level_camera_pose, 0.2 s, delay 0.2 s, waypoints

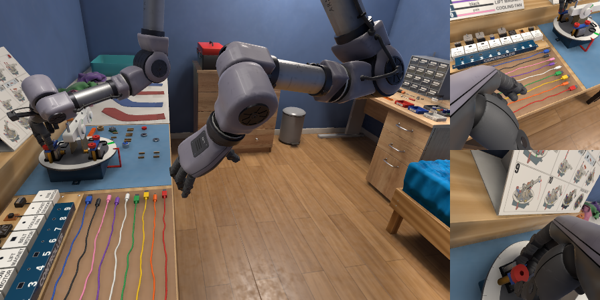R -555 429 801, 8 100 4, -73 3 68, 16, tips 10 30 124, 22 62 125, 5 60 124, -12 43 56, -28 40 51. L -20 300 498, 22 81 55, 94 -32 9, 96, tips 15 12 123, 26 -105 124, 5 -106 125, -16 -106 122, -40 -102 103. Base. Camera 568, 2 46 89, 100 -5 0
R361607450508600504427503568016t500500500i500500500m500500500r500500500l500500500 L495575374522581555594468509096t500500500i500500500m500500500r500500500l500500500 B500500500

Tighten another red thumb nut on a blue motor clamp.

R361607450510599506500494600001t501502500i500499500m500499500r500499500 L495575374522581555594468510096
